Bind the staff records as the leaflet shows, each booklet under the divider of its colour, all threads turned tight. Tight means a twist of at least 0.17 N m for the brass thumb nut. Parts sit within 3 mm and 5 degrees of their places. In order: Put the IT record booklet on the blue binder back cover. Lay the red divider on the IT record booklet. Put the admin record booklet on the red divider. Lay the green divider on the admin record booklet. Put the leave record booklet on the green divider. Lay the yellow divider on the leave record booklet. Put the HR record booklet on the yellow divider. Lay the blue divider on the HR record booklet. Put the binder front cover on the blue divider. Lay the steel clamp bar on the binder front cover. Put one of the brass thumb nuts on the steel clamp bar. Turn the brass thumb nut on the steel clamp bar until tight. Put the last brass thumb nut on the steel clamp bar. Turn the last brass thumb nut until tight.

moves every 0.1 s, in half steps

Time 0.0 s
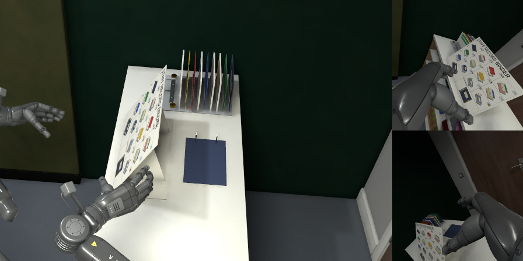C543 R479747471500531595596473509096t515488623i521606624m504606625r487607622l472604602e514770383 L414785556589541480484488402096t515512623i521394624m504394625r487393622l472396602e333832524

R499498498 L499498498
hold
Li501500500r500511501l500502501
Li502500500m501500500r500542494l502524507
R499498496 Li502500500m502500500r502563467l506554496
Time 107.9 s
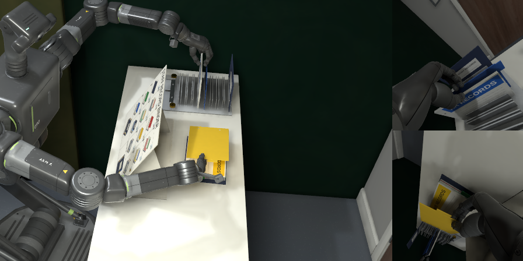C543 R536820562524506597501600493000t515540624i524552625m506553625r490543556l478542551e450784489 L535803681521598506402521502010t515466625i524441625m506441626r490460566l479461559e427767704

hold
hold
L499496498
hold
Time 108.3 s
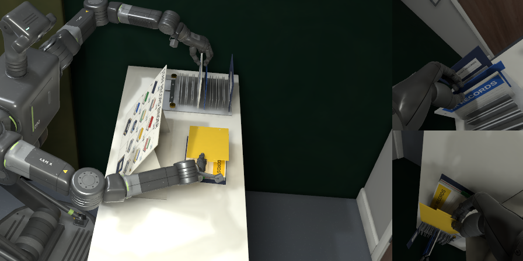C543 R536820562524506597501600493000t515540624i524552625m506553625r490543556l478542551e450784489 L535803681521598506402521502010t515466625i524441625m506441626r490460566l479461559e427767704

R499496498
hold
R497496500
hold
R497498500 L497498500
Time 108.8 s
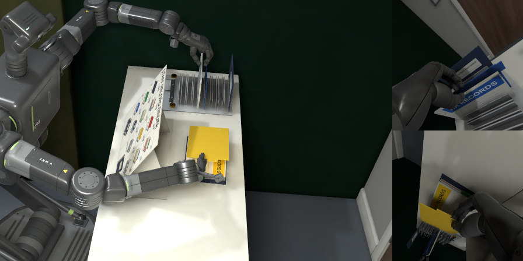C543 R536820562524506597501600493000t515540624i524552625m506553625r490543556l478542551e450784489 L536803681521598506402521502010t515466625i524441625m506441626r490460566l479461559e427767704

R497508502502500503500 L495508506501500494500
R496520505505500506500 L491520514501500492500
R495524504505500506500 L488522514
R497518502 L488514507
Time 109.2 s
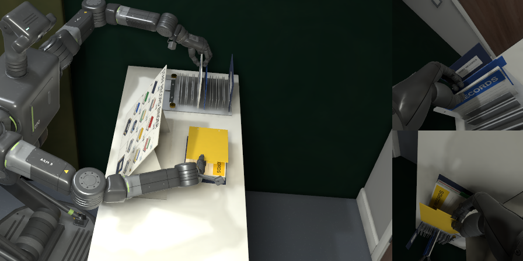C543 R536823563524505597498600495000t515540624i524552625m506553625r490543556l478542551e450786491 L535806683524597507403524502010t515466625i524441625m506441626r490460566l479461559e425769705

R497512500501500502500 L490510500
R497508500 L493508498
R499502498 L496506498
R502500499
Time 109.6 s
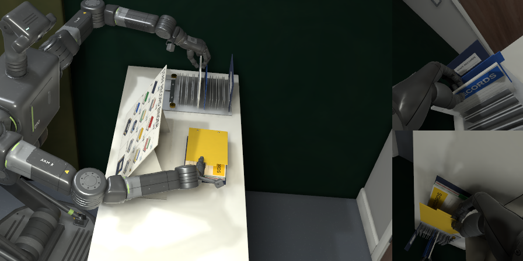C543 R536826563524505597497600496000t515540624i524552625m506553625r490543556l478542551e450787492 L534809683524597507403524502010t515466625i524441625m506441626r490460566l479461559e423770705

R499498496
R496500495
R492500496t504518493m499492496
R492500499
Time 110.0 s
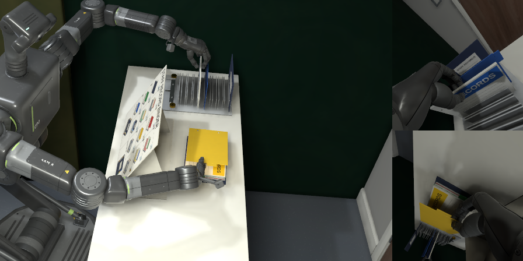C543 R536826563524505597497600496000t515540624i524552625m506553625r490543556l478542551e450787492 L534809683524597507403524502010t515466625i524441625m506441626r490460566l479461559e423770705

R494500502
R497500502
R501500502
hold
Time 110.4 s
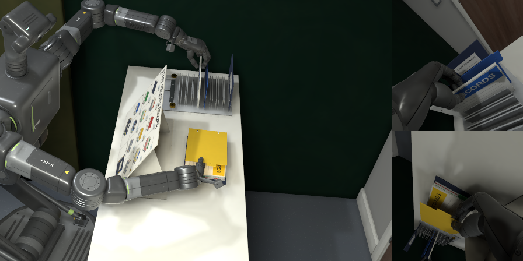C543 R536826563524505597497600495000t515540624i524552625m506553625r490543556l478542551e450788492 L534809683524597507403524502010t515466625i524441625m506441626r490460566l479461559e423770705

R500500497
R498502497
hold
hold
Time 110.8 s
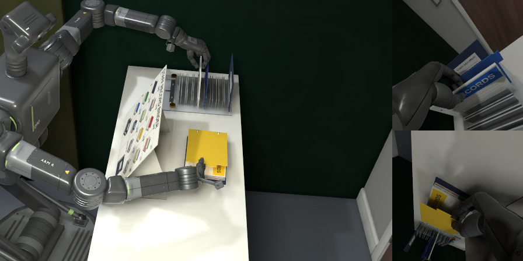C543 R536827563524505597497600496000t515540624i524552625m506553625r490543556l478542551e450788492 L534809683524597507403524502010t515466625i524441625m506441626r490460566l479461559e423770705

hold
R496500498493502500500t504521491i497490496m499492496 Lt500497500i500502500m500503500
R496502498484502499500t504523490i497489495m499491495 Lt500494500i500504500m500505500
R496502498477502502500m499490495 Li500504500m500506500
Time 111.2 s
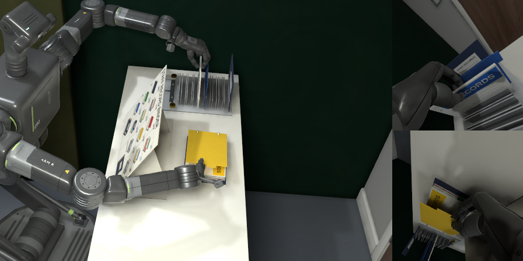C543 R536828563524510597497600491000t515540624i524552625m506553625r490543556l478542551e450787492 L534809683524597507403524502006t515463625i524442625m506442626r490460566l479461559e423770705

R497502500474500505500 Lt500494500i499500500m500500499
R498502501470500507500 Lt501495498i499502499m500504498
R498504501470500507500 Lt502486494i499507497m499508495r500500498l500500498
R497504500479502506500 L497496500t503479491i498512496m499513494r500500497l501500497
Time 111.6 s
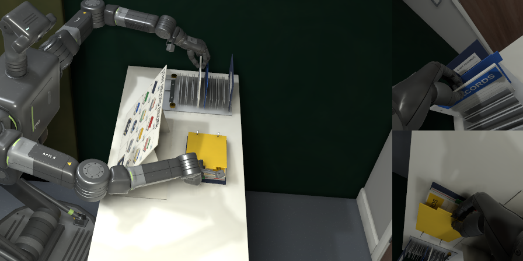C543 R536830563524526594494597475000t515541624i524552625m505552625r490543556l478542551e453781496 L534809683524597507403524502003t515460625i523442625m507442626r490460566l479461559e423770705

R497504500487502502500 Lt503478490i498513495m499514493r500500497
Lr500500497l501499497
R499498498 L498492497500500500500i497511495r500500497
L499482498500500510500r500500497l500500498
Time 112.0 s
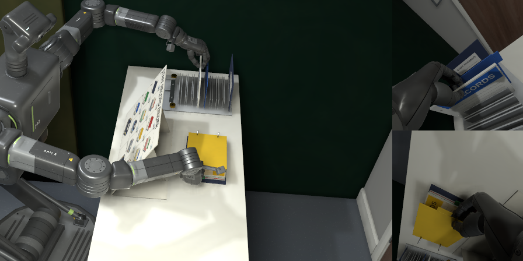C543 R536831563524534591492594467000t515541624i524552625m505553625r490543556l478542551e453779497 L534809683524597507403524502001t515459624i524444625m507444625r490460561l479460555e424770705

L502470499500500523500r500500497l500500498
L505454496501500532500
L505446496501500534500m498512494r500499498l500499498
L502436496501500524500
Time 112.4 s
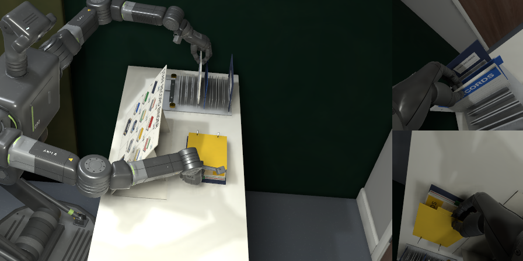C543 R536831563524534591492594467000t515541624i524552625m505553625r490543556l478542551e453779497 L534802683506600507400506502000t515460624i522445625m506445625r490460558l479460553e432763702

L499432498500500513500
L496452498t503477490i499510497m500511495r499499499l500499499
L496476498
hold
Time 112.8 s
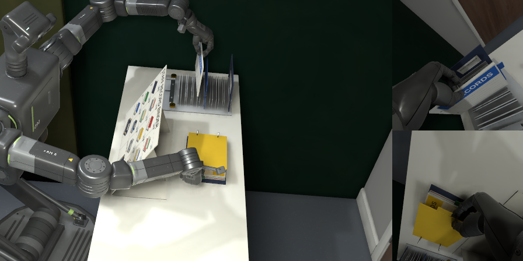C543 R536831563524534591492594467000t515541624i524552625m505553625r490543556l478542551e453779497 L534793683500600506400500502001t515460624i523444625m506445625r490459557l478459552e435759701

L499496498t502477490i498510496r500499499
hold
hold
Rt503517493i497491496m501493496 L497468492
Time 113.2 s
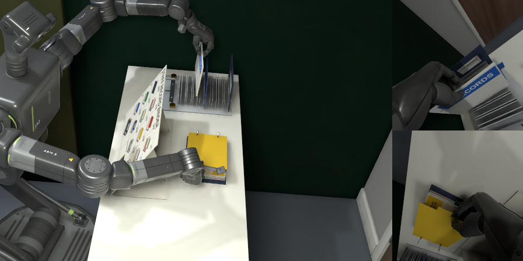C543 R536831563524534591492594467000t515541624i524552625m505553625r490543556l478542551e453779497 L534793683500600506400500502001t515460624i523444625m506445625r490458556l478459551e435759700

R496496498t501506498i499497499m500497499 L495436486
Rt500499500i500501500m499500500 L491398474496500501500
R497492492t500499500m499501500 L481380467489500506500
R495490486t500498500i500502500m500502500 L464370465474498512500
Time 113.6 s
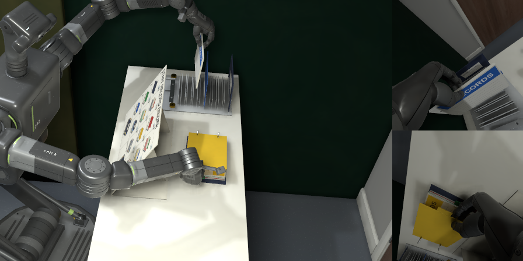C543 R536831563524534591492594467000t514539624i524554625m505554626r490543556l478542551e453779497 L533778679499600503400499502001t515460624i523444625m506445625r490458556l478459551e438755699

R493488478t500498500i500502500m500502500e498488487 L446374468460496517500
R490488463t500495500i500507500m500505500r500499501l500499501e495488474 L434384472450494523500
R488482454t501489500i500512500m500511500r500500503 L429390475445494523500
R487466452502496499500t501485500i500515500m501515500r500498506l500499504 L428404474443494525500
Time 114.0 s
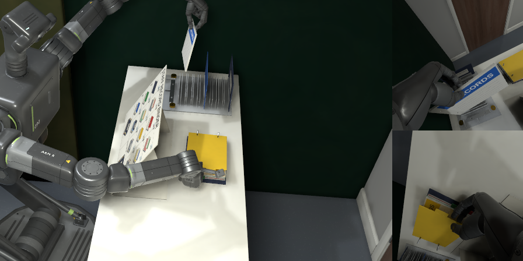C543 R535829558524534591492594467008t514535624i524558625m505558626r490542557l478541551e452777491 L523758673489597478401489501000t515460624i523444625m506445625r490458556l478459551e439748696

R487440462506490498500r500499503l501497505 L430416470445492526500
R483410473514480492500t500494500r500497504l501498505 L432436459444490529500e486496505
R476386481523470488500r500498504l501499504 L433454447445488531500
R470372490527462483500 L435484433453486537500
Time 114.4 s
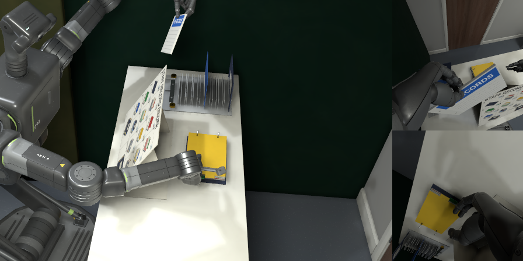C543 R531813551515525596499597474034t515522624i524571625m506572626r490539563l478539557e449773484 L508742664475576440405470503000t515460624i523444625m506445625r490458556l478459551e436748697

R466370501530456483500e497476492 L436508418462486546500t501477490m499510495r500499499
R464372509528452481500r500501501l500500501e506472511 L440532410473488555500
R462372513527452483500r500501501e511468524 L443546410483492560500
R454372519519452486500e512456533 L442554411489496563500
